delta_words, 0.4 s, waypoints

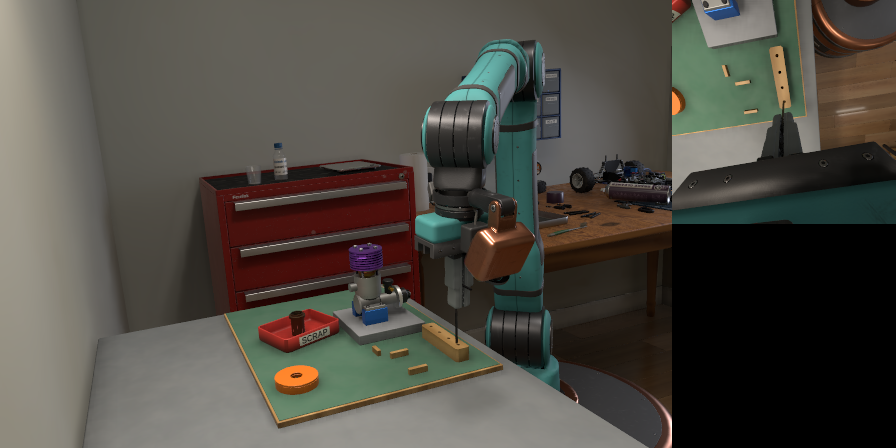R 149 269 742, -2 100 9, 92 -1 40, 3. Camera 372, -2 20 98, 100 8 0

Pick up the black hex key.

R left 44 up 70 away 63 tipnear 2 ccw 44 tipright 1 close 2
